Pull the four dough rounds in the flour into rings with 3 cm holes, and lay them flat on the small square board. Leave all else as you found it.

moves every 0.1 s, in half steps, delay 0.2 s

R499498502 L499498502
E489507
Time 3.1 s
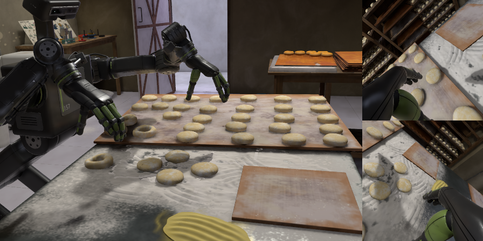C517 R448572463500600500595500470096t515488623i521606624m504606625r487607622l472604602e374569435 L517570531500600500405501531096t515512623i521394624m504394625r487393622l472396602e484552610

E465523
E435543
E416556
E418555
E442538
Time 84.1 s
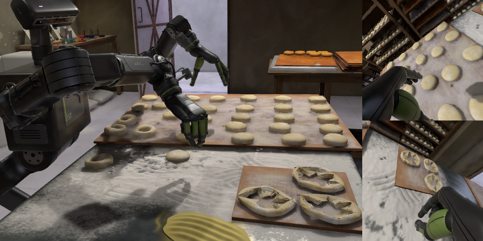C517 R503588482504600496573495431000t515537624i516556625m506543574r490540566l479539559e445528435 L522566569500600500401500510096t515512623i521394624m504394625r487393622l472396602e468555632

R457518567505516504500t500501500i500499500m500499500r500500499l500500499
R464516554503512505500m500500499r500501499l500501499
R472510541502510503500m500500497r500500497l500500498
R485504522t500502500i500499500m500500497r500500497l500500498
Rt500499500i500501500m500500502r500500502l500500502
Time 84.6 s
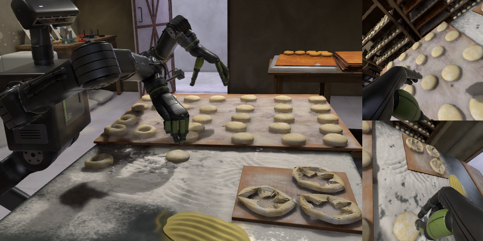C517 R492593499500600499562499422000t515538623i516554625m506544571r490540563l479539557e454528448 L522566569500600500401501510096t515512623i521394624m504394625r487393622l472396602e468555632

Rt500498501i500503501m500500502r500500502l500500502
hold
R499502498m500500502r500500501
R501518497r500500501l501500501
R502536495e506514499
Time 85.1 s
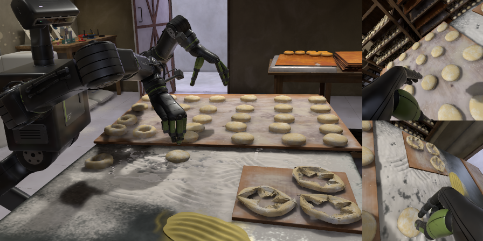C517 R492593500500600499562500422000t515536624i516557625m506544573r490540565l478539559e455528448 L522566569501600500401501510096t515512623i521394624m504394625r487393622l472396602e468555632

R500542496e507516501
R499540498e508516502
R497538499e510520501
R497538499i499501500e510522501
R496536497501500502500
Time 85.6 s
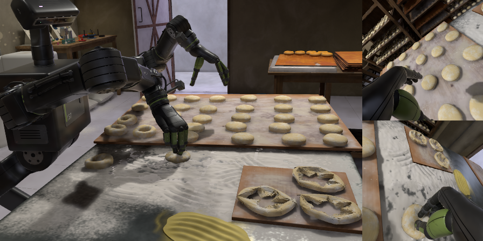C517 R493603499501600499562499422000t515537624i517555625m506543574r490540566l479539560e457532449 L521565569501600500401501510096t515512623i521394624m504394625r487393622l472396602e468555632

R496534497i499503501
R496534497
R495534496t500501500
Rt501505499i500499500m500500499r500500499l500500499
R495534496t501510497i501494498m500500497r500500497l500500497
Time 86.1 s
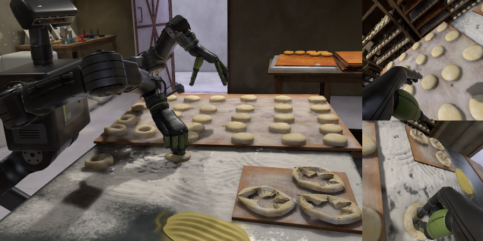C517 R493604499502600500562499422000t515537624i516554624m506543574r490540566l479539560e457533449 L521565570501600500401501510096t515512623i521394624m504394625r487393622l472396602e468555632

R495532496t501511496i501492497
Ri501493498l501500498
Rt501506498i500497499l501500500
Rt501499500i500504501m500500501r500500502l500500502
Rt501494501i499508501m500500502
Rt501494501i499509502r500500502
Rt501493502i499509503m500500502r500500502l500500501
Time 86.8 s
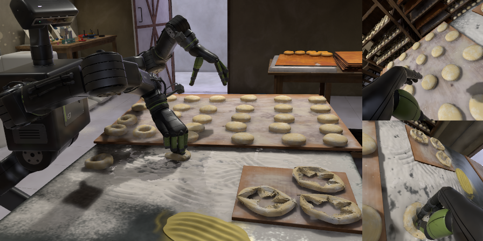C517 R493604499502600500562499422000t514539623i517553624m506544572r490540564l479539558e457534449 L521565570501600500401501510096t515512623i521394624m504394625r487393622l472396602e468555632

Rt501488502i498514503r500500501
R495528496t501486503i498516503
R495526496t501482502i497520502
Rt501478502i497524502
R495524496t501476503i497524502
R495522496t501470502i497530501
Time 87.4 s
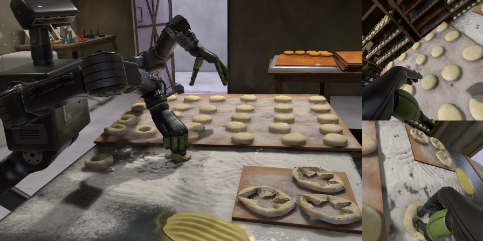C517 R493604499502600500562499422001t515535622i516559623m506544575r490540566l479539559e457534449 L521565570501600500401501510096t515512623i521394624m504394625r487393622l472396602e468555632

R496520497t501470502i498530501
R496520497t501463500i499534499
R496518497t501466499i500528498
R495518498t501463497i501530496
Rt501465495i502526495
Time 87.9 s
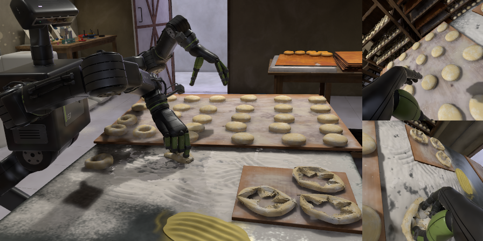C517 R493604499501600500562499422031t516518623i514585625m506544575r490540566l479539559e457534449 L522565569501600500401501510096t515512623i521394624m504394625r487393622l472396602e468555632

R494516501t502463492i502524494
R494514501t500465490i502522493
Rt504469489i502519493
R496508497i501514495
R496504497t501486493i501507497
